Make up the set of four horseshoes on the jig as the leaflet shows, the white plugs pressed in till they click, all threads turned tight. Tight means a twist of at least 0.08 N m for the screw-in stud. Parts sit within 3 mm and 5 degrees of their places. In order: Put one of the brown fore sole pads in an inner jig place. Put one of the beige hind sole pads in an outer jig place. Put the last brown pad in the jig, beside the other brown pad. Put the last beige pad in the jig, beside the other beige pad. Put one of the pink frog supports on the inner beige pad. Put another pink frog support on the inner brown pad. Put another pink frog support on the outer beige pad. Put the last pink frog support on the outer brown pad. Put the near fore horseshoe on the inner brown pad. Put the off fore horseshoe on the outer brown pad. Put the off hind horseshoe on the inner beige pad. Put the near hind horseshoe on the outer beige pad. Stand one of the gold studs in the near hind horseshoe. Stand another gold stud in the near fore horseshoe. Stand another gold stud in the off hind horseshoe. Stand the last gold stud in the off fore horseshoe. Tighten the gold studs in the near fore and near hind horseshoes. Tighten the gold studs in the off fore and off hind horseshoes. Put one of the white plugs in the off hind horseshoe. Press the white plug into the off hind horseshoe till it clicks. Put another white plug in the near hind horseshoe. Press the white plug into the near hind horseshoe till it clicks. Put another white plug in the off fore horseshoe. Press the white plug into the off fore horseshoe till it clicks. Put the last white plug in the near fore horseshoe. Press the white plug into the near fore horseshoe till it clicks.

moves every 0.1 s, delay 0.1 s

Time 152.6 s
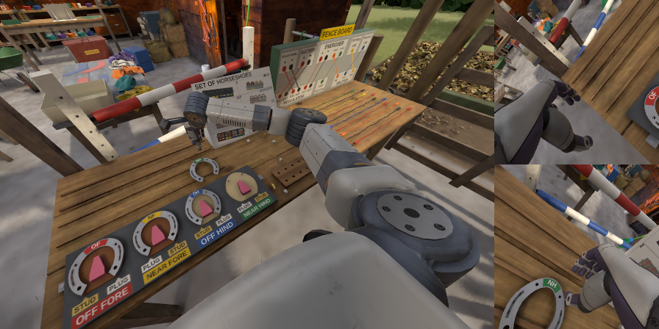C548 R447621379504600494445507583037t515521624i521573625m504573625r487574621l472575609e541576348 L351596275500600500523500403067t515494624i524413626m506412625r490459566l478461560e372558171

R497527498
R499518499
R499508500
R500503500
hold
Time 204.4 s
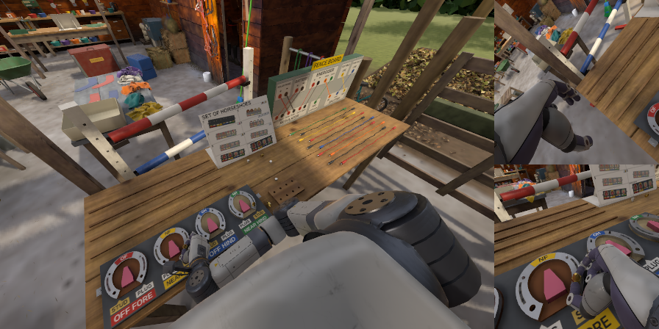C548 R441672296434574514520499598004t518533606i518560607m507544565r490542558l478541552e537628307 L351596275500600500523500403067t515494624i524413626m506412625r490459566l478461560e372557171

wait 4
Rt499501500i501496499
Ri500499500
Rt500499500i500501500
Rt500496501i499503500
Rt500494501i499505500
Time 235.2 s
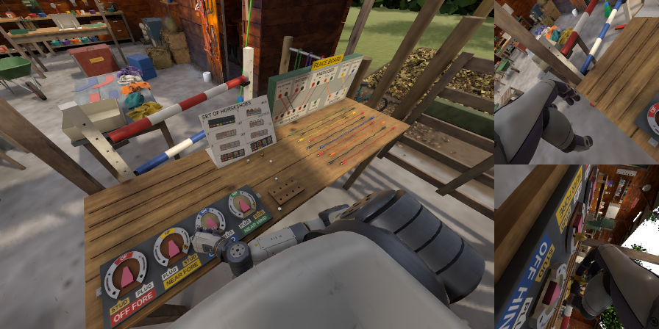C548 R459664310478553582403498475004t518533606i518559607m506544564r490542557l478541552e571627301 L351596275500600500523500403067t515494624i524413626m506412625r490459566l478461560e372557171

R508494532481524498500
R510495540480526500500
R513496547480526501500
R515498553480526502500e494495514
R517500556481526504500e497493516
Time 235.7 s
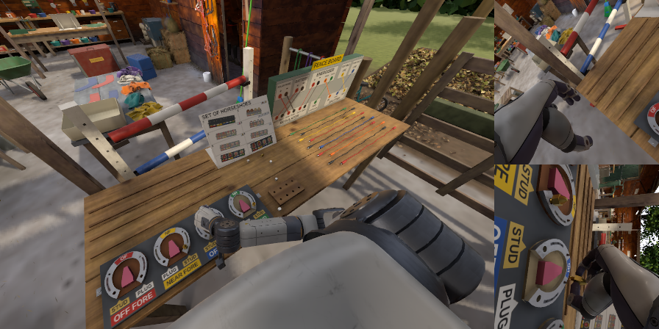C548 R465662328512578561402499520004t518533606i518559607m506544564r490542557l478541552e565628303 L351596275500600500523500403067t515494624i524413626m506412625r490459566l478461560e372557171

R518502559482526506500
R519504560482526508500
R520506560482525510500
R520508559483525511500
R520509558484526512500
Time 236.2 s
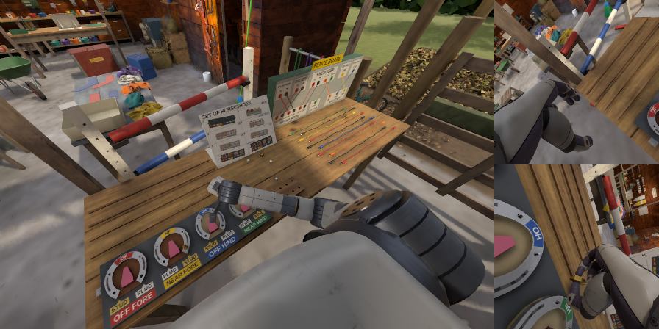C548 R474664352521593530417501555004t518533606i518559607m506544564r490542557l478541552e565625308 L351596275500600500523500403067t515494624i524413626m506412625r490459566l478461560e372557171

R519511554486526514500
R518513548487525515500
R516514541488525515500
R513514533490523515500
R510514523493520513500
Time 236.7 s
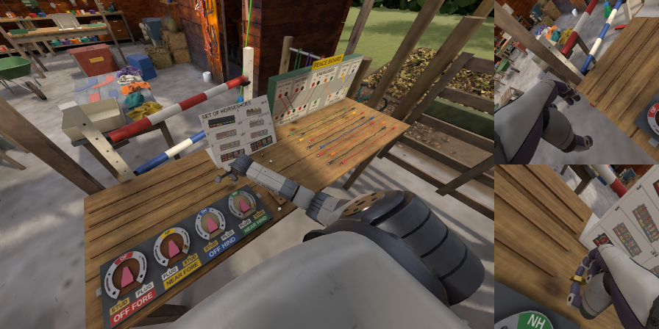C548 R482670376504600499447503585004t518533606i518559607m506544564r490542557l478541552e563624311 L351596275500600500523500403067t515494624i524413626m506412625r490459566l478461560e372557171

R507513515495516511500
R504512508497510507500
R503511504499505504500
R501507502
hold
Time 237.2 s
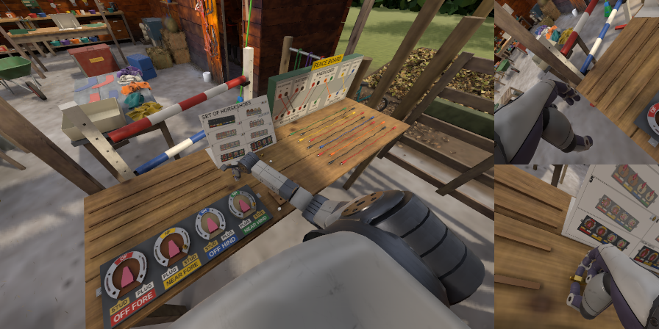C548 R484676383487599491467504594004t517533606i518559607m506544564r490542557l478541552e560626308 L351596275500600500523500403067t515494624i524413626m506412625r490459566l478461560e372557171

R500500500
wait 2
R500500500
hold
R500502500
R500505500
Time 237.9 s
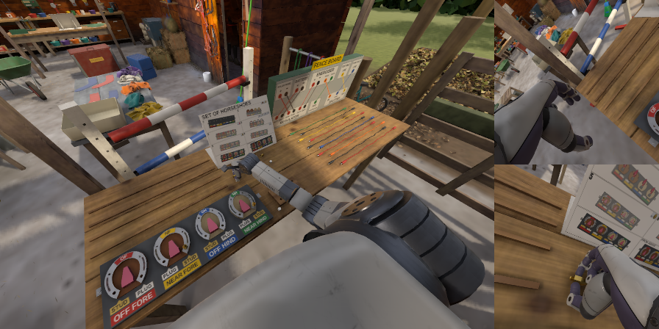C548 R485677384487599492468503595004t517533606i518559607m506544564r490542557l478541552e560626308 L351596275500600500523500403067t515494624i524413626m506412625r490459566l478461560e372557171

R500507499
R500507499
R500506500
R500506500
R500505500
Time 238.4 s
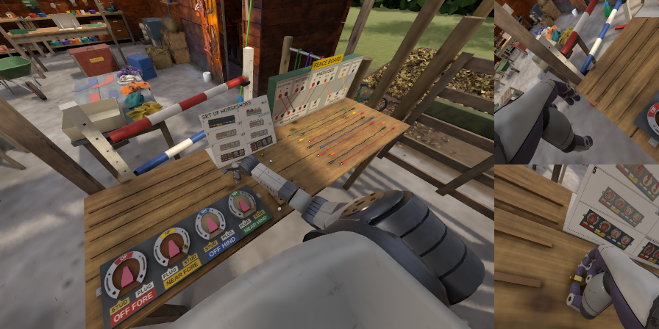C548 R485680383487599492467503595004t517533606i518559607m506544564r490542557l478541552e560627307 L351596275500600500523500403067t515494624i524413626m506412625r490459566l478461560e372557171

R500500500
hold
hold
hold
hold
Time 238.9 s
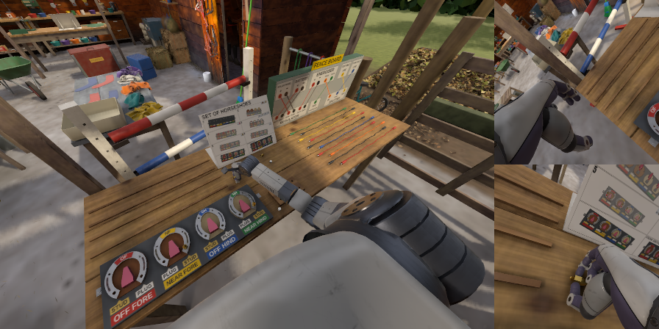C548 R485680383487599492467503595004t517532606i518559607m506544564r490542557l478541552e560627307 L351596275500600500523500403067t515494624i524413626m506412625r490459566l478461560e372557171

hold
Ri501496499
Rt500501500i500498500
Rt500499500i500501500
Rt500497500i500503499
Rt500495500i500505499
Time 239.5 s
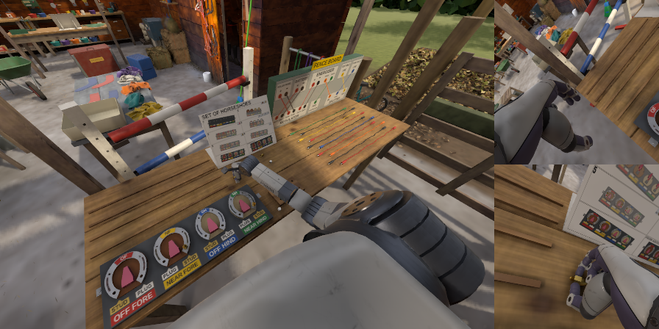C548 R485680384487599492467503595005t517532607i518560607m506544564r490542557l478541552e560627308 L351596275500600500523500403067t515494624i524413626m506412625r490459566l478461560e372557171

Rt500493500i499507500m500499503r500500502l500500502
Rt500496500m500500506
Rt500499500i499503501m500500506r500498506l501497504
Rm500500506r500499504l500499503
R500495500m500500504r500500504l500500503
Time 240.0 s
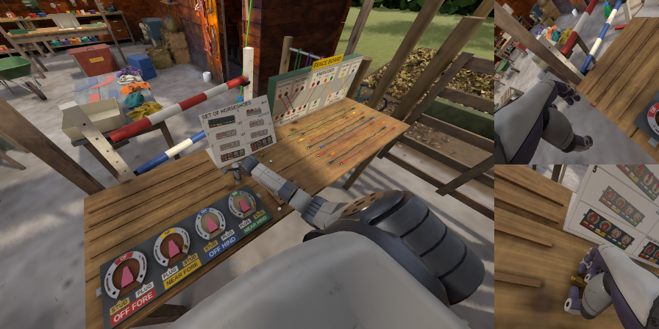C548 R485680383487599492467503595014t517526606i517567608m506544571r490541562l478539556e560627307 L351596275500600500523500403067t515494624i524413626m506412625r490459566l478461560e372557171

R500487500m500500503r500500502l500500502
R500479500m500500502r500500502l501499503
R500474500r500500502
R500476500r500500502
R500482500
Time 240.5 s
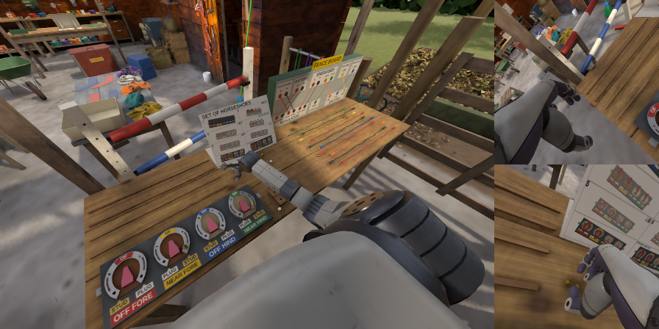C548 R485672383487599492468503595014t517526606i517567608m506544574r490541565l479539560e561626308 L351596275500600500523500403067t515494624i524413626m506412625r490459566l478461560e372557171

R500490500r500499501
hold
hold
hold
R501497501500500504500
R504495501499500508500
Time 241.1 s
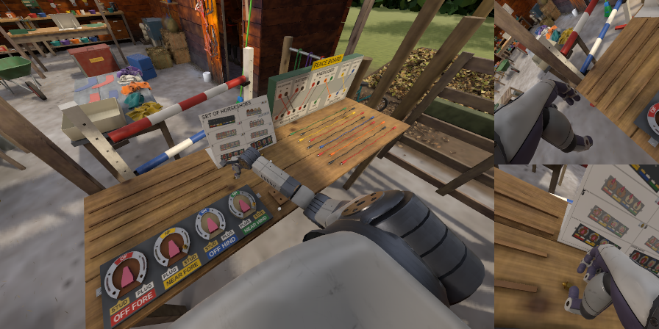C548 R485668383487599492468504595014t517526606i517567608m506544574r490540566l479539560e562625309 L351596275500600500523500403067t515494624i524413626m506412625r490459566l478461560e372557171

R510497503498499514500
R514502504497499518500
R515511505497500519500
R513518504497501517500
R508520503498501512500
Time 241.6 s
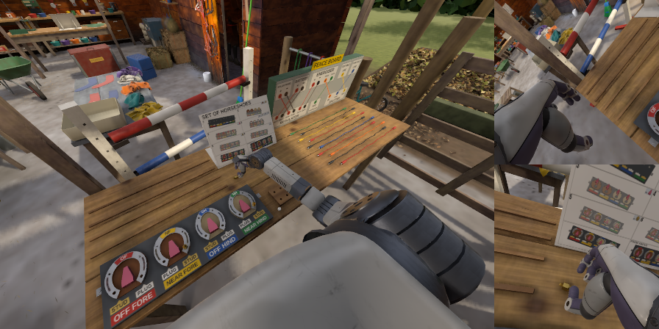C548 R488668385465593488466499594014t517526606i517567608m506544574r490540566l479539560e569625306 L351596275500600500523500403067t515494624i524413626m506412625r490459566l478461560e372557171

R504516502499500507500
R501508501
hold
hold
hold
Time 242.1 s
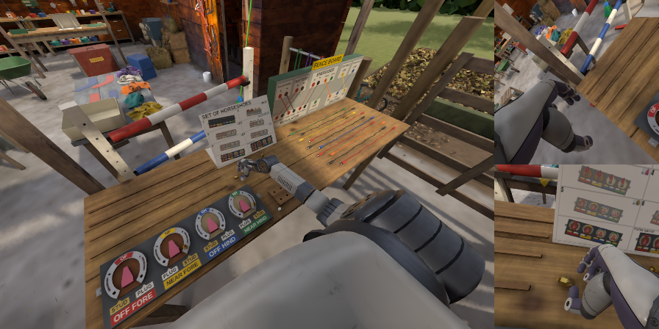C548 R490674386455588487467497594014t517526606i517567608m506544574r490540566l479539560e571625304 L351596275500600500523500403067t515494624i524413626m506412625r490459566l478461560e372557171

hold
hold
R499500499
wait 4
R498501499
R495501498
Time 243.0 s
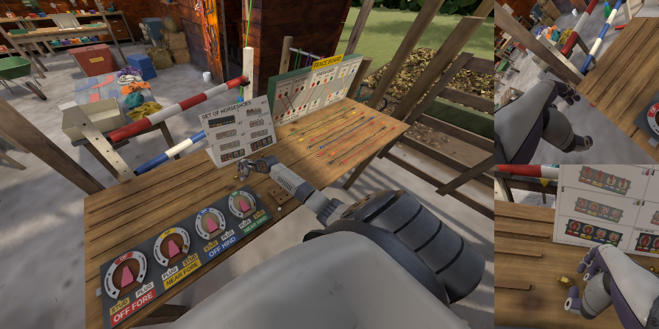C548 R490674385455588487467497594014t517526606i517567608m506544574r490540566l479539560e571625304 L351596275500600500523500403067t515494624i524413626m506412625r490459566l478461560e372557171

R494501498
R494500498
R494501498499499500500
R494502498
R494503498
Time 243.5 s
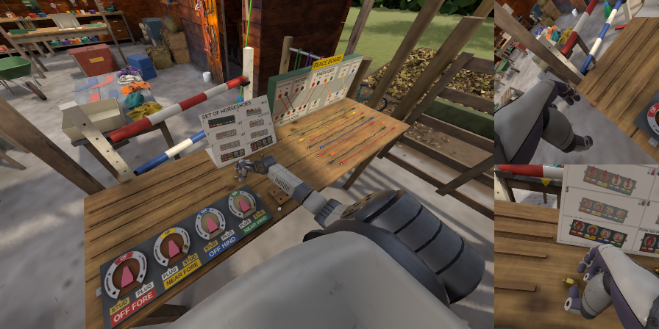C548 R487675384455588486466498594014t517526606i517567608m506544574r490540566l479539560e570626304 L351596275500600500523500403067t515494624i524413626m506412625r490459566l478461560e372557171

R495503498
R495503498
R495503498
R496504499
R498505500
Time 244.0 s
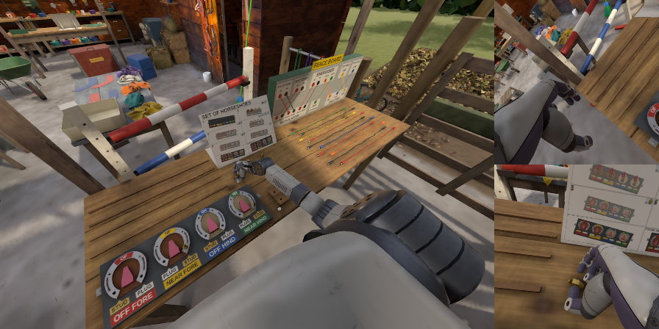C548 R485676383455588486466498594014t517526606i517567608m506544574r490540566l479539560e568626304 L351596275500600500523500403067t515494624i524413626m506412625r490459566l478461560e372557171

R500506500
R500507499
R500507499
R500507500
R501506500
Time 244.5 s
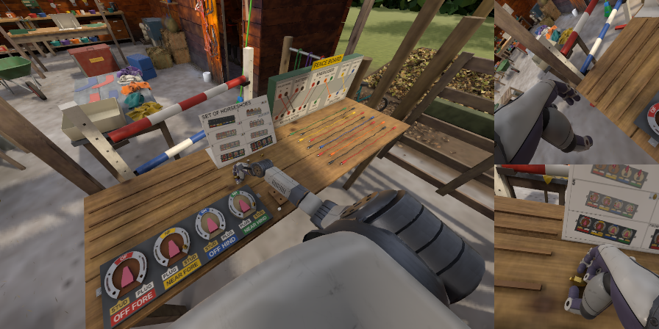C548 R484679383455588486466498594014t517526606i517567608m506544574r490540566l479539560e566627304 L351596275500600500523500403067t515494624i524413626m506412625r490459566l478461560e372557171

R500506500
R500506500
R500500500
hold
Rt499499501
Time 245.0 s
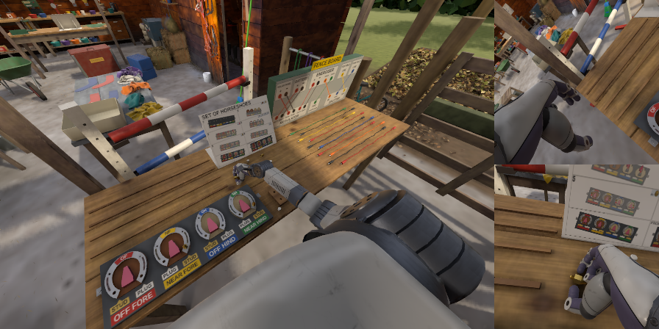C548 R484681383455588486466498594014t518527606i517567608m506544574r490540566l479539560e566627304 L351596275500600500523500403067t515494624i524413626m506412625r490459566l478461560e372557172

hold
Rt499500500
hold
Rt499501500i500499500
Rt500505500i500495500
hold
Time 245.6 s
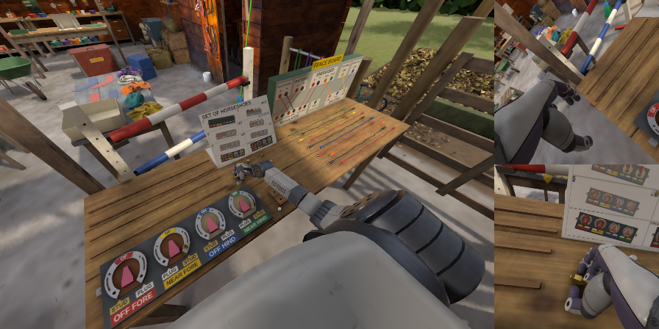C548 R484680383455588486466498594014t517526606i517567608m506544574r490540566l479539560e566627304 L351596275500600500523500403067t515494624i524413626m506412625r490459566l478461560e372557171

Ri501495500
Rt500502500i501495500
Ri501495500
Rt500497500i500495500
Rt500499499i500499499r500500499l500500499
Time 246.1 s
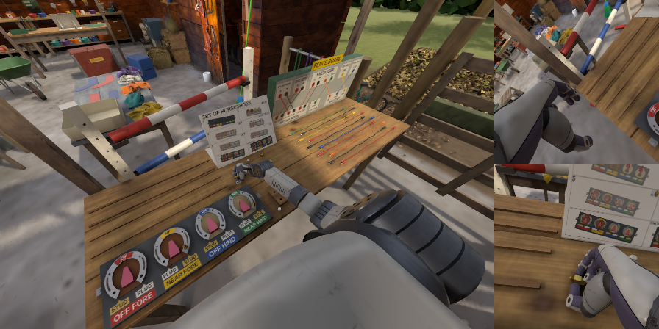C548 R484680383455588486466498594005t517531607i518561608m506544574r490540566l479539560e566627304 L351596275500600500523500403067t515494624i524413626m506412625r490459566l478461560e372557171

R500501500t500503498i500498498m500500497r500500497l501500497
R500502500
Rt500505499i500497499m500500497r500500497
R500502500m500500497r500500497l501500497
Ri501496499m500500497
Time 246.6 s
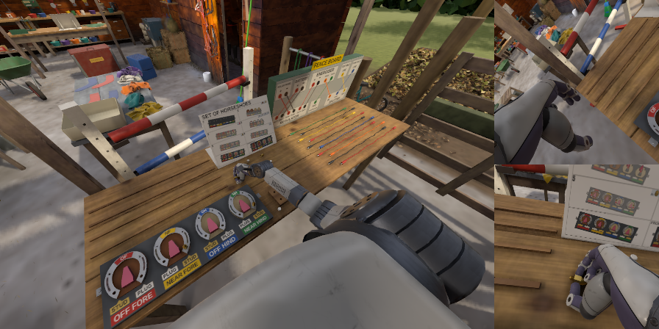C548 R484681383455588486466498594004t518532605i518560607m506544571r490540563l479539557e566627304 L351596275500600500523500403067t515494624i524413626m506412625r490459566l478461560e372557171

Rt500502499m500500497r500500497
Rm500500497r500501497l500501498
hold
Rm500500497
Rm500501498r500501499l500501499
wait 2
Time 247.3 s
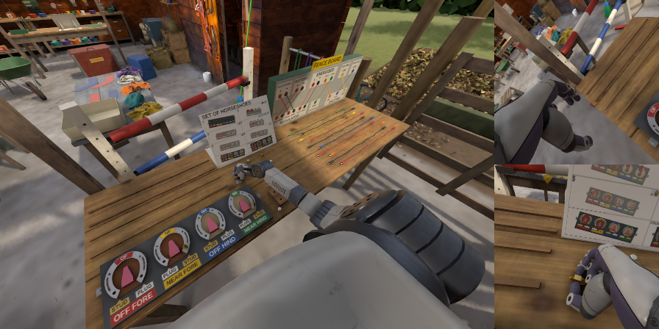C548 R484681383455588486466498594004t518533606i519560608m506544565r490541558l479541553e566627304 L351596275500600500523500403067t515494624i524413626m506412625r490459566l478461560e372557172

R500496500r499501499
R500490500500499499500
R499485499501498497500
R497482497502497495500
R494480489505494489500
R491478481507491483500
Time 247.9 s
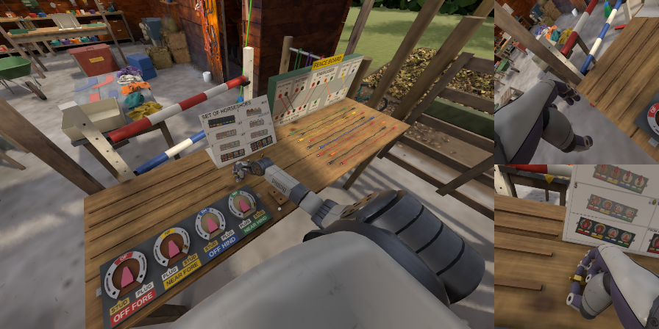C548 R484676383458590486464498593004t518533606i519560608m506545565r490542558l478541552e567626304 L351596275500600500523500403067t515494624i524413626m506412625r490459566l478461560e372557171

R486478469511488478500
R483479459513486475500
R479481446515485474500t500501499i501495497
R477484439516485475500
R475488433517485477500
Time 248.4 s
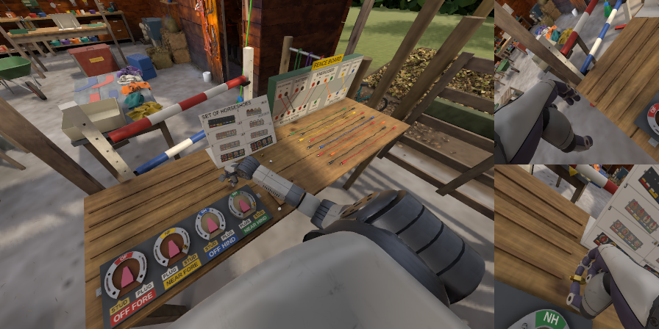C548 R479667367494600499446498584004t518533606i519560608m506545565r490542558l478541552e566627304 L351596275500600500523500403067t515494624i524413626m506412625r490459566l478461560e372557171

R476493432517486478500
R476496430518486479500
R476500430519486479500
R477503433521486480500e471511482
R478506436522486481500
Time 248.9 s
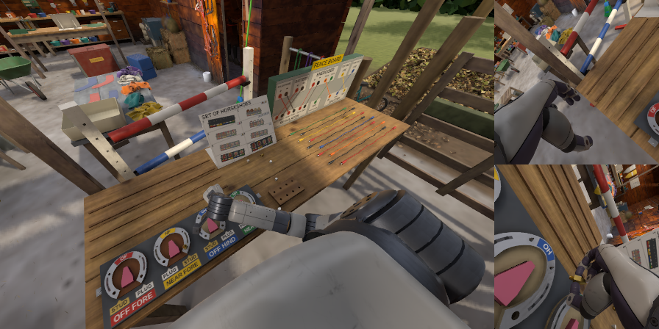C548 R469663336526591531427498568004t518533606i519560608m506545565r490542558l478541552e556633296 L351596275500600500523500403067t515494624i524413626m506412625r490459566l478461560e372557171

R482508445523486482500
R485510453522486484500
R490511466520488487500
R494511478516491491500
R497510488510494494500
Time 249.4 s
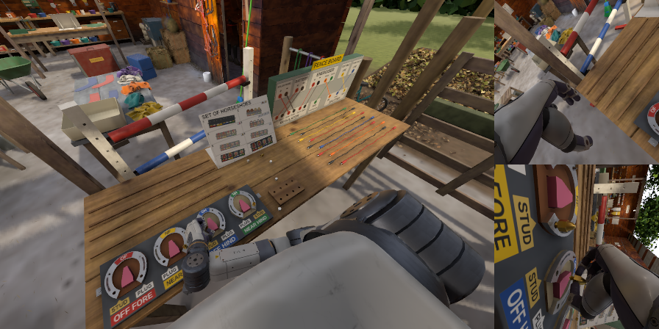C548 R461665312537563568413499549004t518533606i519560608m506545565r490542558l478541552e545636288 L351596275500600500523500403067t515494624i524413626m506412625r490459566l478461560e372557171

R498509493505496497500
R499506497
hold
hold
hold
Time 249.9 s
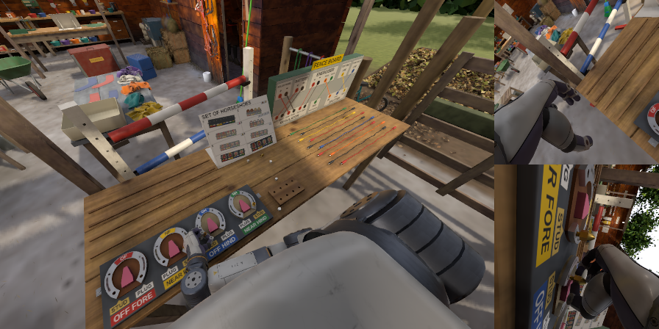C548 R460668308536554576410499543004t518533606i519560608m506545565r490542558l478541552e543636287 L351596275500600500523500403067t515494624i524413626m506412625r490459566l478461560e372557171

hold
hold
hold
R501500501
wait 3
R500500499501500500500
R499499500503500499500
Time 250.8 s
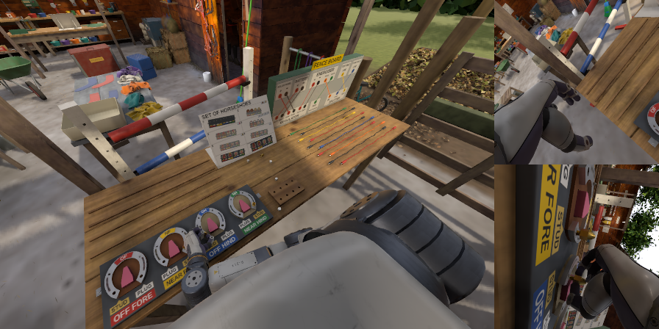C548 R460668308536554576410499543004t518533606i519560608m506545565r490542558l478541552e543636287 L351596275500600500523500403067t515494624i524413626m506412625r490459566l478461560e372557171

R499498500505500499500
R499500500505500499500
R500503500
R500505500
R500505500
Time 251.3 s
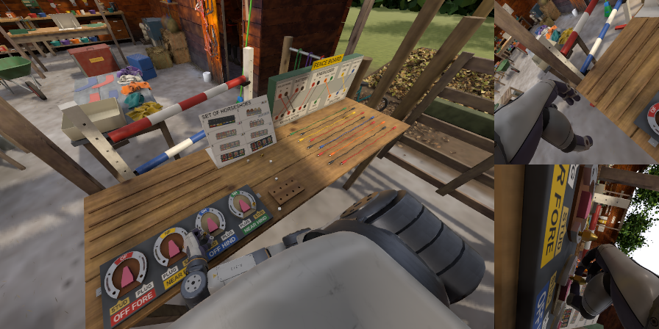C548 R460669309537550579410498543004t518533606i519560608m506545565r490542558l478541552e542637286 L351596275500600500523500403067t515494624i524413626m506412625r490459566l478461560e372557171

hold
hold
R500500500
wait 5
Ri500497499
Rt500501500i500499500
Rt500498500i500502500
Rt500495502i500504500
Rt500494501i500505500
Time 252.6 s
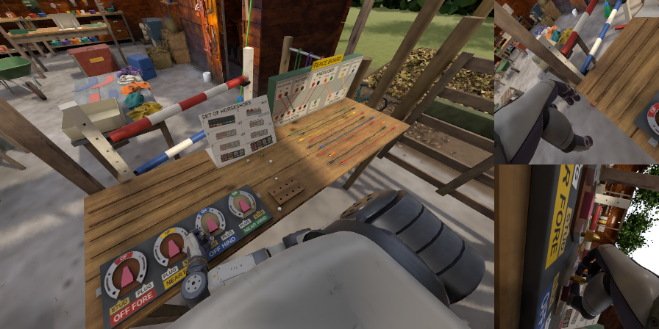C548 R460669308537550579410498543006t518531606i519561608m506545565r490542558l478541552e542637286 L351596275500600500523500403067t515494624i524413626m506412625r490459566l478461560e372557171

Rt500496500
Ri499503500m500499504r500498503l500499502
Rt500500499m500500506r501497504l501498503
R500497499m500500506r500499506l500499505
R498491496m500500505
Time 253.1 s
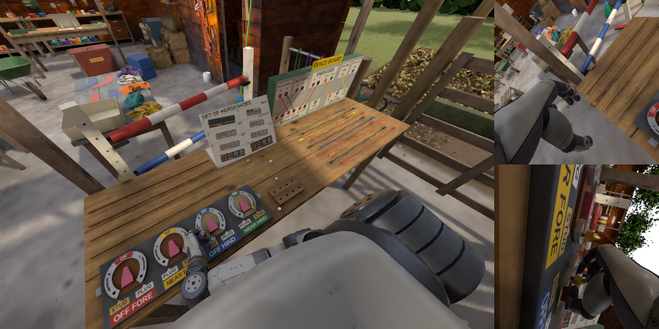C548 R460669309537550579410498543013t518527606i518566608m506544569r490540561l479539555e542637286 L351596275500600500523500403067t515494624i524413626m506412625r490459566l478461560e372557171

R497485493498501501500m500499504r500501503l500500503
R496482493495503503500r500500502
R498479497491507505500r500500502l501500501
R502478505485511509500l501500501
R506478514481514512500
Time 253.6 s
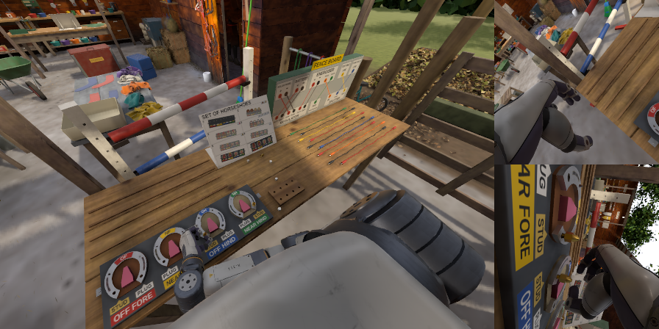C548 R459662306539558572413498549013t518527606i518566608m506543574r490540565l479539559e541637284 L351596275500600500523500403067t515494624i524413626m506412625r490459566l478461560e372557171

R511479524479515514500l500500501
R515480532479515515500
R519483537480516517500e515498508
R521486539481516518500
R522489540482516519500
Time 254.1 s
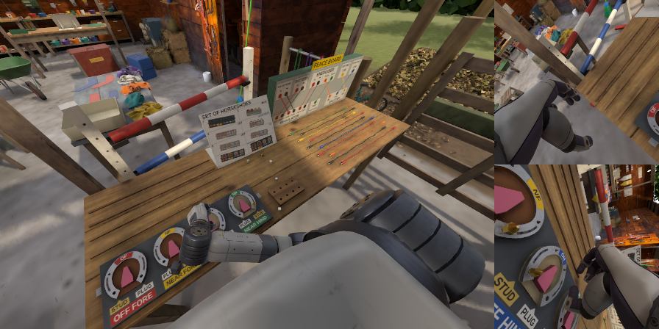C548 R466653320532589533430498572013t518527606i518566608m506543574r490540566l478539560e546637286 L351596275500600500523500403067t515494624i524413626m506412625r490459566l478461560e372557171

R521491539483515519500
R519495534484514519500
R515498527487513518500
R511501519490511515500
R508503512492508512500
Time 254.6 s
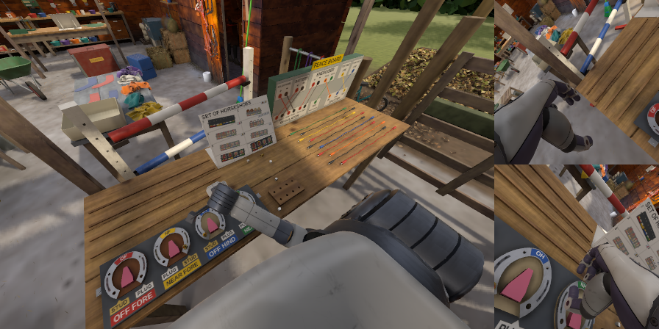C548 R473651333510599506447500585013t518527606i518566608m506543574r490540566l478539560e553636285 L351596275500600500523500403067t515494624i524413626m506412625r490459566l478461560e372557171

R504504506495505508500
R503504503498503504500
hold
R500501501
R499500500500500500500
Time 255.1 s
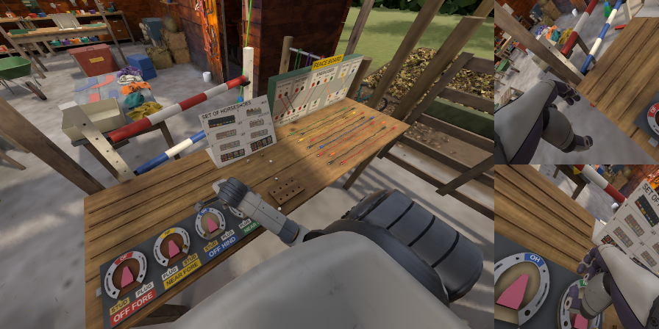C548 R475653335500600500453500588013t518527606i518566608m506543574r490540566l478539560e556637282 L351596275500600500523500403067t515494624i524413626m506412625r490459566l478461560e372557171

hold
R500500500
hold
Ri499501501
Rt500496507i498507509
Rt500483516i497520516
Rt498470517i498532514
Rt499467510i500527507
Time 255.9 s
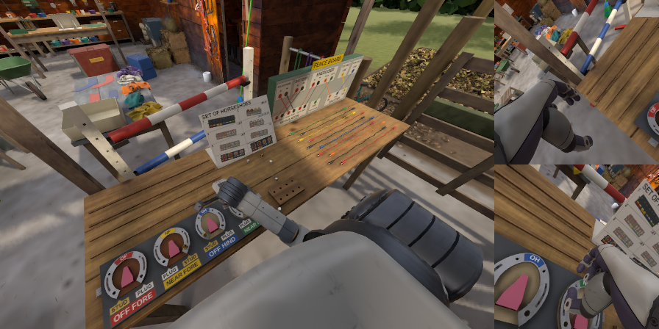C548 R475653336500600500453500588022t518522614i515575618m506543574r490540566l478539560e556637282 L351596275500600500523500403067t515494624i524413626m506412625r490459566l478461560e372557171

Rt499478502
Rt499489499i501508499
Rt498496499
hold
hold
